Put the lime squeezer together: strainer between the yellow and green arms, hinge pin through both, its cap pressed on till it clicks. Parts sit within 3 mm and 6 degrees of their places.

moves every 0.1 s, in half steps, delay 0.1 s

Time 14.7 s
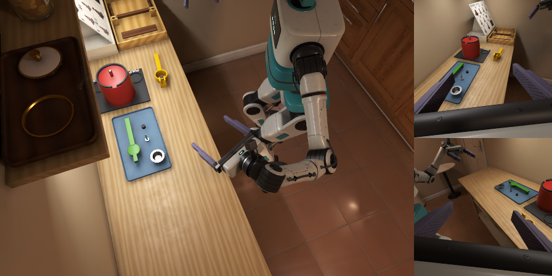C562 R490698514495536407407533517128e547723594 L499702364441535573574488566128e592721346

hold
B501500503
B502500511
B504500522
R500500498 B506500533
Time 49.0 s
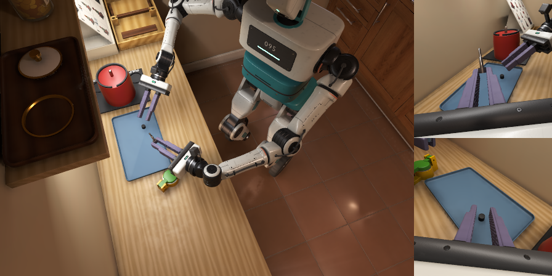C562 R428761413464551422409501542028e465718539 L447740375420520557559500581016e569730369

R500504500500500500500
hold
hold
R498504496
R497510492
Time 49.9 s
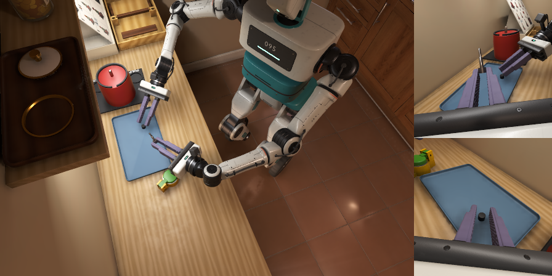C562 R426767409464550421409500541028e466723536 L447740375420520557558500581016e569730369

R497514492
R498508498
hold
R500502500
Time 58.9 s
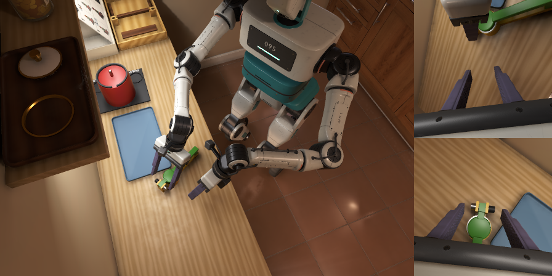C562 R454760343468587461423500563080e478711443 L487748328453588489558540571050e591708345

R487538485500502500460
R489530487500502500460
R493516491498500500460
R496506496498500500460
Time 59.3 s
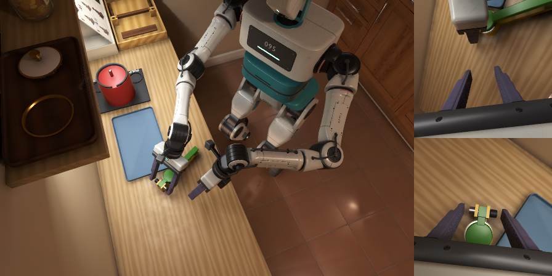C562 R452767340468587462423500564078e482711440 L487749328453588489558540571050e591708345

R498504500500500500460
R500504500500500500460
R500504500500500500460
R500504500500500500460
hold
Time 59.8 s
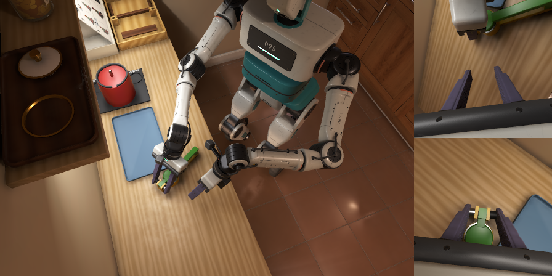C562 R451767339468586461423500564053e482711440 L487748328453588489558540571050e591708345

hold
R500504500500500498518
hold
hold
hold
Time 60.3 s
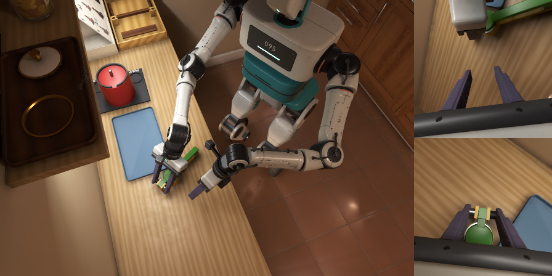C562 R451767339468586461423500564055e482711440 L487748328453588489558540571050e591708345

hold
R500498500 L500500500
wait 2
R504492504
R507480509
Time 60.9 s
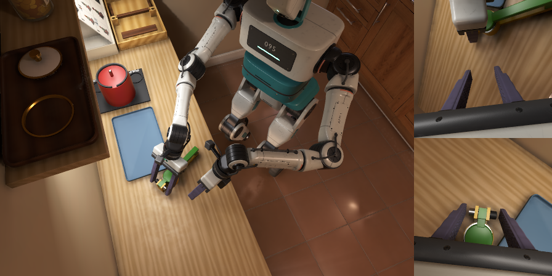C562 R451768339469587461423501564071e482711440 L487749328453588489558540571050e591708345

R511464515
R515448519
R519436521
R517432521
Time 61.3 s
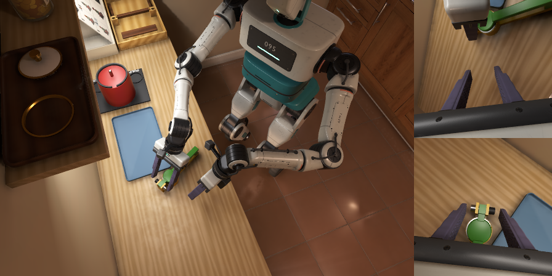C562 R453762342468587461423501564071e478711443 L487749328453588489558540571050e591708345

R513446515
R509466511502500500500e498494500
R504482506
hold
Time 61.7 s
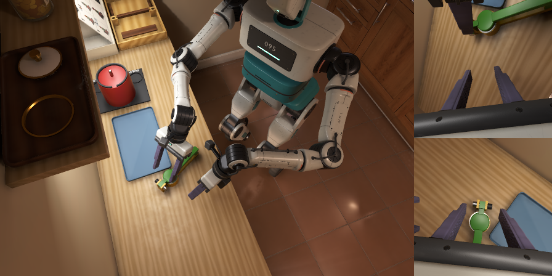C562 R457748346468586461423500564071e475708445 L487749328453588489558540571050e591708345

hold
hold
hold
hold
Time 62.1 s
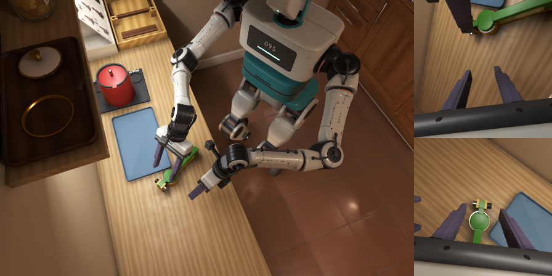C562 R457748346468587462423500564071e475708445 L487749328453588489558540571050e591708345

hold
hold
hold
hold
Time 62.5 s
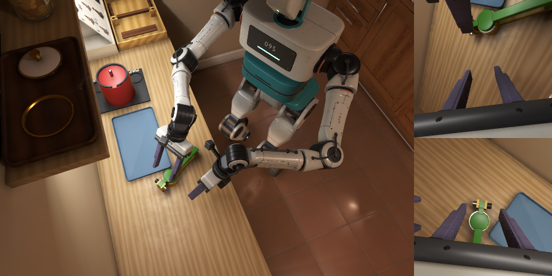C562 R457748346468587462423500564071e475708445 L487749328453588489558540571050e591708345

done
